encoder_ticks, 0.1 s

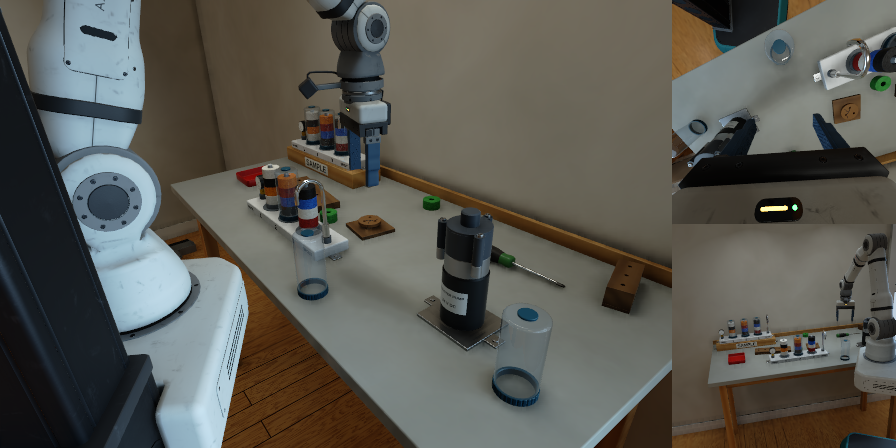R joints 57 11 125 1 45 20, 279 -333 229, 1 2 -100, 98 21 1, 81. Torso joints 537. Base. Camera -412 -259 465, 90 -3 -44, -6 -100 -6
2697,2177,3465,2060,2556,2278,81,537,0,0,2048

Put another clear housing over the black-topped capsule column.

2788,2177,3463,2051,2556,2108,81,537,0,0,2048
